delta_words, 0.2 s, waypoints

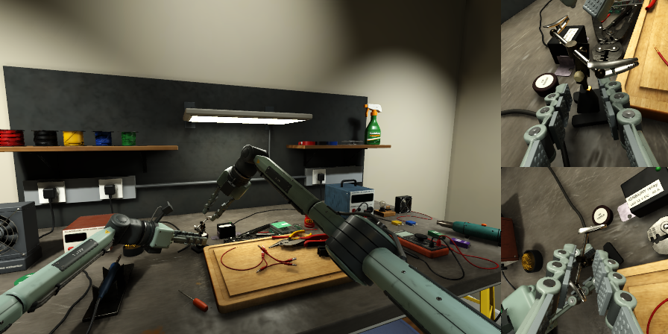R -124 220 690, -56 75 35, 76 63 -16, 22. L -170 305 676, 64 39 66, 72 -1 -69, 33. Camera 343, 0 11 99, 100 0 0

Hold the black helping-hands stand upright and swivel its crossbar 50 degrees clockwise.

R left 1 down 1 away 1 tipaway 0 L right 3 down 2 away 3 tipaway 0
